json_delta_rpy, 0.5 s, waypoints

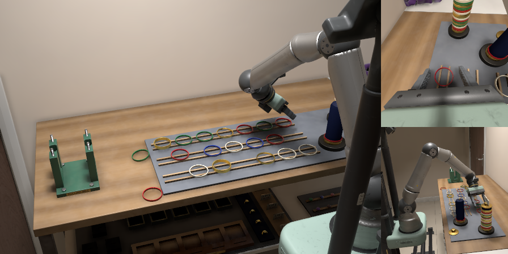R 525 -4 70, 14 -69 -70, -98 -21 0, 72. Camera -667 688 856, 81 -23 -53, -29 -96 -2

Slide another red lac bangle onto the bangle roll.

{"arm": {"position": {"x": 4.8, "y": 0.2, "z": -40.1}, "rotation": {"roll": 0.0, "pitch": -0.3, "yaw": 0.3}}}
